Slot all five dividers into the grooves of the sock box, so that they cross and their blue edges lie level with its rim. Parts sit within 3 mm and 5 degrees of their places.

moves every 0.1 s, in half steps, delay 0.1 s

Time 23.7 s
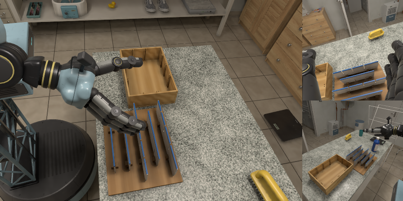C552 R496603331593536510500526403152t500408676i530590678m500590678r470590678e381488375

hold
Rt500503500i500497500m500497500r500497500
R500500500502500502500t500507500i500493500m500493500r500493500
R502500502503502505500t500510500i500490500m500490500r500490500
R504498503506504509500t500511500i500489500m500489500r500489500
R504498503510504514500t500509499i500490499m500490499r500490499
R504496503513506520500t500508499i500490499m500490499r500490499
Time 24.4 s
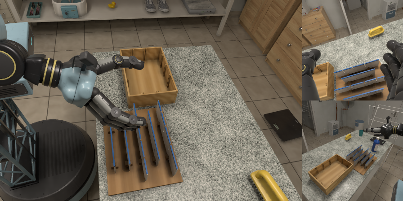C552 R496603332591539510498529404135t500419677i530578679m500578679r470578679e380488376

R504498503514508523500t500506500i500490500m500490500r500490500
R506496503514510525500t500506500i500489500m500489500r500489500
R506498503514512527500t500507500i500488500m500488500r500488500
R508498503514512527500t500508500i500488500m500488500r500488500
R507496505514512525500t500509499i500489500m500489500r500489500
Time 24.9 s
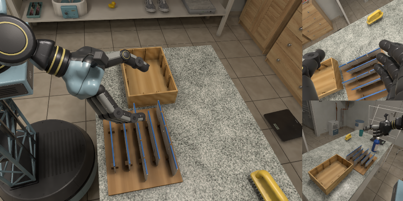C552 R497603332582556509483539409109t500429676i530561678m500561678r470561678e376487381

R508496503514514525500t500509499i500489500m500489500r500489500
R506498503514514527500t500509500i500488500m500488500r500488500
R508498503514514527500t500510500i500488500m500488500r500488500
R508500503512516524500t500511500i500488500m500488500r500488500
R508504503512518524500t500511500i500488500m500488500r500488500
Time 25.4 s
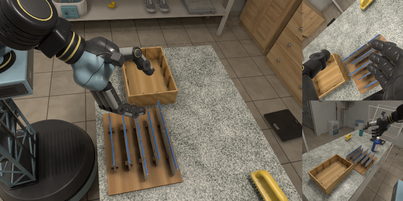C552 R498603333569572508464544418080t500441676i530545678m500545678r470545678e375487384

R506510503510518526500t500510500i500488500m500488500r500488500
R508516503510516526500t500510500i500488500m500488500r500488500
R507524505510516526500t500511500i500488500m500488500r500488500
R508530503510518524500t500512500i500488500m500488500r500488500
R508536503508520524500t500512500i500488500m500488500r500488500
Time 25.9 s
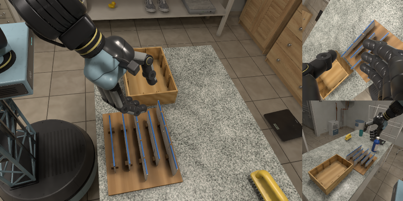C552 R500607334554584506443541428048t500455676i530527678m500527678r470527678e379487382

R508540503506520525500t500512500i500495500m500495500r500495500
R507544505506520525500t500512500i500495500m500495500r500495500
R507548505506520525500t500512500
R506552503504520523500t500512500
R508552503504520523500t500503499i500498499m500498499r500498499
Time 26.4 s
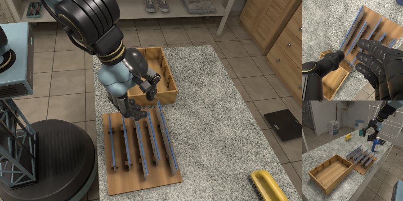C552 R501618335536593503425531442022t500472676i530518678m500518678r470518678e389489376

R507552505504520523500t500509497i500494498m500494498r500494498
R507552505502520525500t500502500i500500499m500500499r500500499
R508554503502522525500t500504501i500501501m500501501r500501501e564522481
R508552503500522524500i500503501m500503501r500503501e566524483
R508550503500522524500t500505498i500498500m500498500r500498500
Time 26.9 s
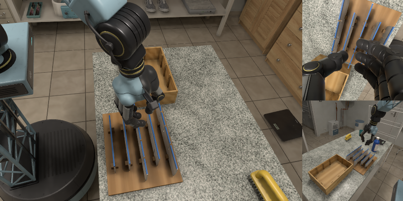C552 R503632336516599501411515458014t500479676i530516678m500516678r470516678e405493371

R507548505498520524500t500501500i500501500m500501500r500501500
R507544505498520522500
R505540505499520520500t500499501
R506534503497518518500
R506528503497514516500
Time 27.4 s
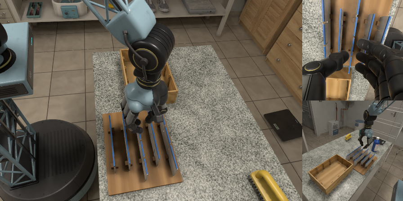C552 R504643337497600499403497474014t500480676i530517678m500517678r470517678e421500370

R504520503496508510500
R502514500499504506500
R500508502
hold
hold
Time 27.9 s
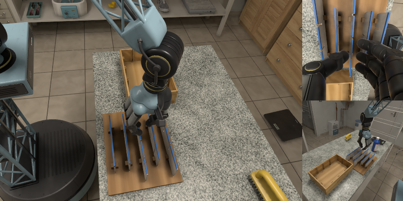C552 R504647337490600498403490480014t500480676i530518678m500518678r470518678e429504370

hold
hold
R494508499500502500500
R488518500
R490526500
R496530499
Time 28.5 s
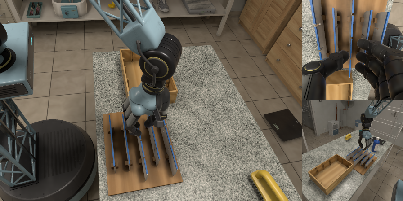C552 R503649337490600498402490481014t500480676i530518678m500518678r470518678e429504370

R498532500
R498534500
R500534500e518512489
R500534500e518514489
R500536500e520514491
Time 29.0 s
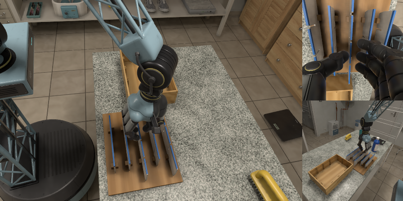C552 R503657337490600498402490481014t500480676i530518678m500518678r470518678e433507368

R500534502e519514495
R500530502e517512495
R500528500e517512495
R500526500e515512495
R500522500e513510494
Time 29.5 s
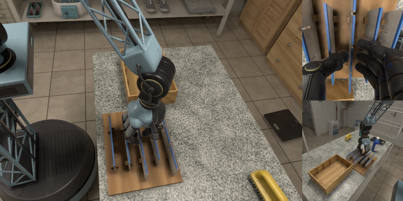C552 R503665337490599498402490481014t500480676i530518678m500518678r470518678e438510367

R500518500e511508496
R500512500e509506497
Re504504499
hold
hold
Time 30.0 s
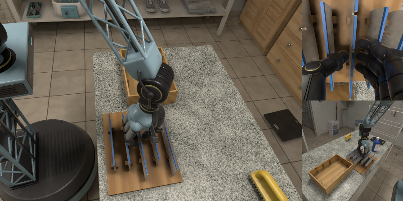C552 R503669337490599498402490481014t500480676i530518678m500518678r470518678e440512366

R500500500t500503500i500497500m500497500r500497500
Rt500505500i500495500m500495500r500495500
hold
Rt500505500i500495500m500495500r500495500
Rt500505500i500495500m500495500r500495500
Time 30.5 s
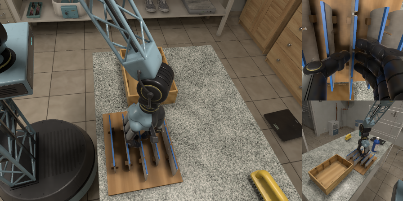C552 R503669337490600498402490481007t500484676i530514678m500514678r470514678e440512366

Rt500505500i500495500m500495500r500495500
Rt500500499i500495500m500495500r500495500
Rt500508496i500496498m500496498r500496498
Rt500517491i500493496m500493496r500493496
Rt500525487i500490494m500490494r500490494
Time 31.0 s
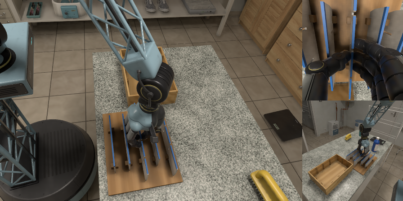C552 R503669337490600498402490481001t500485676i530509679m500509678r470509678e440512366

Rt500523488i500490495m500490495r500490495
Rt500522489
hold
hold
R500488500
R500474500
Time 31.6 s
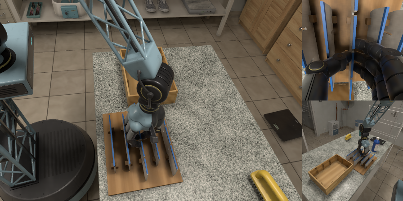C552 R503669337490600498402490481000t500488675i530510677m500509677r470509677e440512366

R500450500
R500432500
R500418500
R500418500
R500434500e462478508
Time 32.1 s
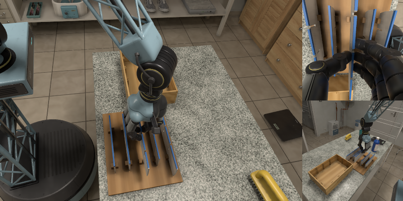C552 R503654337491600498402491481000t500488675i530510677m500509677r470509677e433506369

R500454500e473486501
R498478498
R500490500
hold
hold
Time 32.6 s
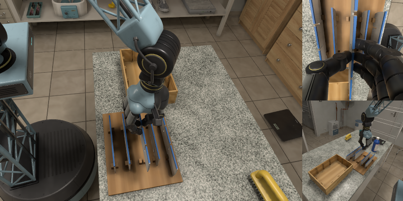C552 R503646337490600498402490481000t500488675i530510677m500509677r470509677e427503370

hold
R501498504500498500500
R501494508500494500500
R499490518502480500500
R496488532504466499500
R496488546505450497500
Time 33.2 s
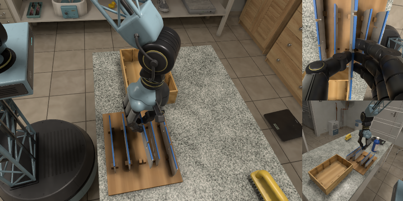C552 R503645340490600498405490472000t500488675i530510677m500509677r470509677e426502370

R496488558507440497500
R494490566507430497500
R494496570507426497500
R493498572507426495500
R493498572507426495500e480490500
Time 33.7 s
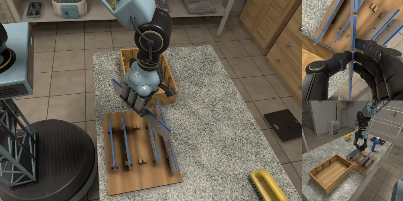C552 R501643355494600498434495425000t500488675i530510677m500509677r470509677e420499373

R494500570505426497500e482492499
R494500568505426497500
R496498570505426495500
R495498572505424495500
R493500572503424494500
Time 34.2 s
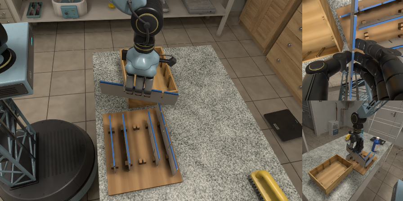C552 R500643373498600499493499400000t500488675i530510677m500509677r470509677e416497374

R496500570503426496500
R494498570503426496500
R496498570501426494500
R494498570501426494500e494498501
R493500572499426494500e498500498
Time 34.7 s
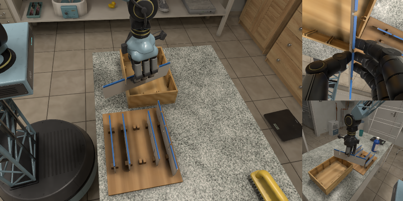C552 R499643390503600500556499417000t500488675i530510677m500509677r470509677e414496376

R494500570499424496500
R496500570499424496500
R496502570499426496500
R494504568499426494500
R494506566497428493500
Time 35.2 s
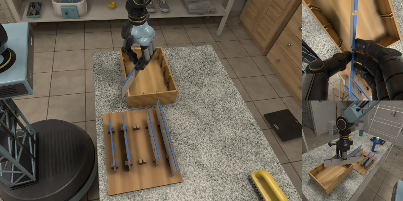C552 R498643408506600501595494468000t500488675i530510677m500509677r470509677e414496377

R495506564497434493500
R495508554497446495500
R497508540498458498500
R498504524498474498500
R500502512500488498500
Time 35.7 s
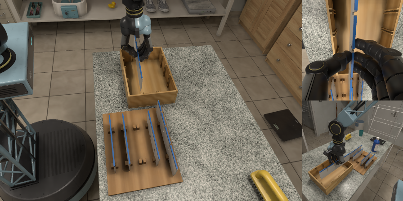C552 R497645422510600502598490517000t500488675i530510677m500509677r470509677e417497378

hold
hold
hold
R500502500
R498508502
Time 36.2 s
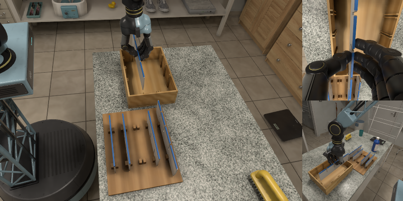C552 R497645422510599502598489519000t500488675i530510677m500509677r470509677e417497378

R498512502
R498512502498500500500
R498510502
R498512502498498498500
R498512502
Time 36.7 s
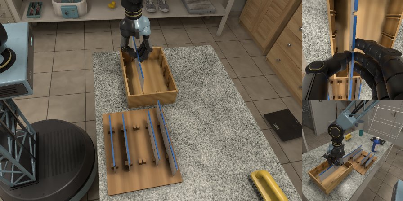C552 R496648423510599502598489520000t500488675i530510677m500509677r470509677e419498379

R498512502
R498510500
R500512500
R500512500
R500512500
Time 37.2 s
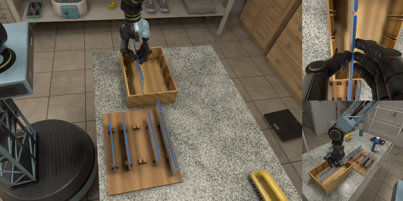C552 R496651423511599501597489520000t500488675i530510677m500509677r470509677e421498379

R500510500
R500510500
R500512500
R498512500
R498512500
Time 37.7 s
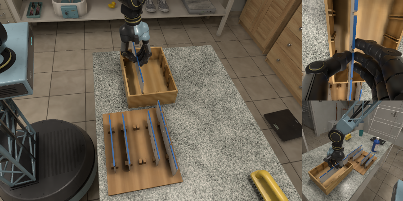C552 R496654423511599501597489520000t500488675i530510677m500509677r470509677e423500380

R500512500
R500512500
R500512500
R500510500
R500512500
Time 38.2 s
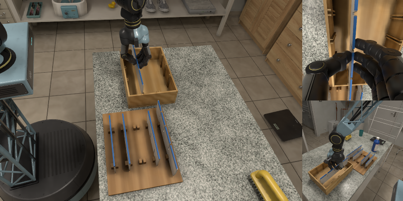C552 R496657423511599502597489520000t500488675i530510677m500510677r470509677e426501380

R500512500
R500512500
R500512500
R498512500
R498512500
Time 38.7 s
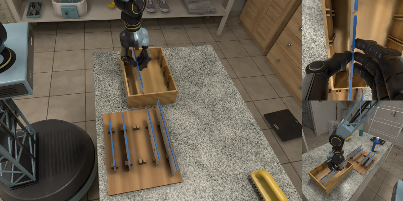C552 R496660423511599501597489520000t500488675i530510677m500510677r470509677e428502381

R500510500
R500510500
R500512500
R498512500
R498512500
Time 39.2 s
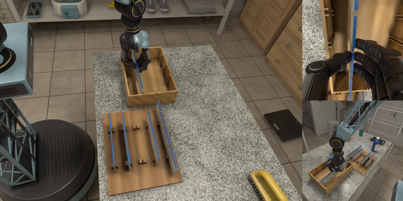C552 R496663423511599501597489520000t500488675i530510677m500510677r470510677e430503381

R498512500
R498512500
R500512500
R498512498
R498512498
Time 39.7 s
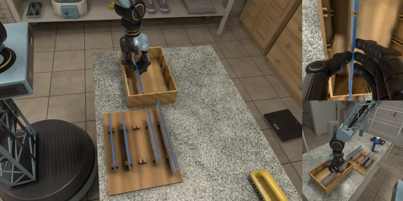C552 R496666423511599502597489520000t500488675i530510677m500510677r470510677e433504382

R498512500
R498512502
R498512502
R498512500
R498512498
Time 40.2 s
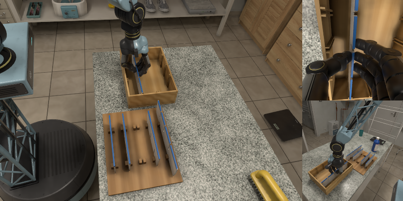C552 R496670423511599502597489520000t500489675i530510677m500510677r470510677e435506383

R498510498
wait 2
R498504500t500515493i500492497m500492497r500492497
R498502500t500504498i500498499m500498499r500498499
Rt500499500i500501500m500501500r500501500
R500500500
R500498500t500499500
Rt500499500i500501500m500501500r500501500
Rt500497500i500503500m500503500r500503500
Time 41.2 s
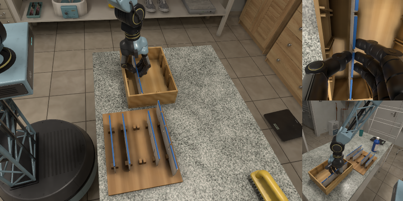C552 R496670423511599501597489520002t500486675i530512678m500512678r470512678e435506384

R500498500t500496500i500504500m500504500r500504500
hold
Rt500497500m500503500r500503500
Ri500502500
R500494500t500498500
R498482500
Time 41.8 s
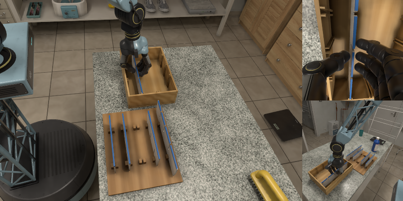C552 R496670423511599501597489520011t500482675i530516678m500516678r470516678e435506384

R500464498
R500448498500500498500
R503434494505500495500
R503426482510500490500
R510430465513500484500
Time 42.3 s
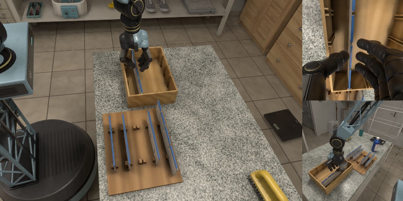C552 R496660423513599502597487520012t500481675i530517678m500517678r470517678e427501381

R515442450516500478500e420468472
R520458443516500476500e432476474
R518474442514500478500e451484477
R518488444510500479500e472492475
R520496447509500481500e484498467
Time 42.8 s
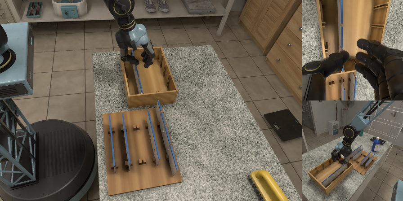C552 R500647411530594514593468518012t500481675i530517678m500517678r470517678e409494374

R520498447507500481500e489502459
R520500443505502481500e490506454
R520502443503502482500e493508448
R522502435503502484500e496512442
R528500422498502486500e498512443
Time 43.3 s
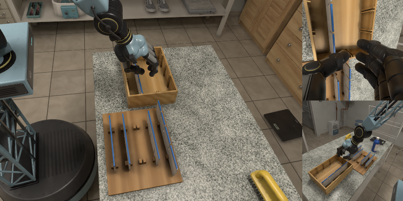C552 R505646398544588519587453515012t500481675i530517678m500517678r470517678e406495364

R534500409494502487500
R537500405491502492500
R537500407490504498500
R536502409489504506500
R537508407487504514500
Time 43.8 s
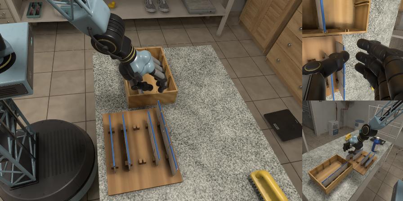C552 R514646376551585514583447516012t500481675i530517678m500517678r470517678e407498353

R539516405488504524500
R538524409486502532500
R538532411488502536500
R536536421489502537500
R529536436494502535500e578548481
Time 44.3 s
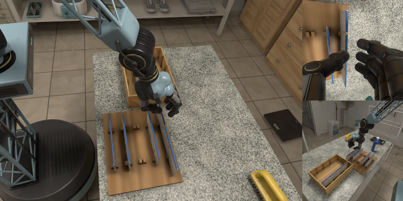C552 R523651353533594505592467519013t500481675i530517678m500517678r470517678e420503353

R520532457494500532500e566544483
R510524475496500524500
R506514491497500516500
R502506498
hold
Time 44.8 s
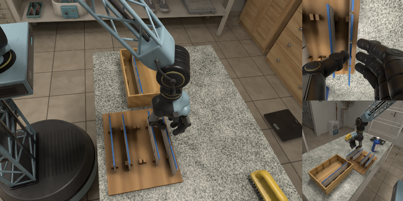C552 R527658343510599502598490519013t500481675i530517678m500517678r470517678e434513349

hold
hold
hold
R499508504
R497516506
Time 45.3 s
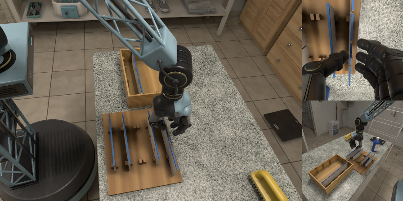C552 R527658343509600502598491519013t500481675i530517678m500517678r470517678e435513350

R497522506
R498524502500500498500
R500524500
R500526498
R500524500
